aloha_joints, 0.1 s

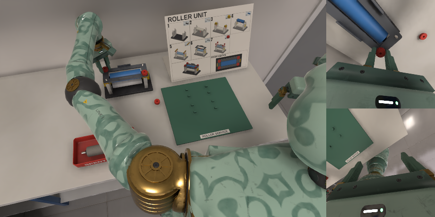R joints 107 49 -87 132 -115 114 -130, 350 -177 1067, 0 0 -100, -9 -100 0, 110. L joints 84 50 -64 46 113 -118 81, 560 525 978, -2 -1 -100, -74 68 1, 26. Torso joints 331. Base. Camera -5 225 1584, 52 3 -85, 7 -100 0
[1.461, 0.876, -1.126, 0.803, 1.978, -2.060, 1.405, 0.23, 1.873, 0.859, -1.517, 2.297, -2.014, 1.996, -2.267, 1.00, 0.331, 0.000, 0.000, 0.000]

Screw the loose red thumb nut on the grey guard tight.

[1.433, 0.874, -1.065, 0.812, 1.953, -2.083, 0.935, 0.00, 1.874, 0.859, -1.517, 2.297, -2.014, 1.997, -2.266, 1.00, 0.331, 0.000, 0.000, 0.000]
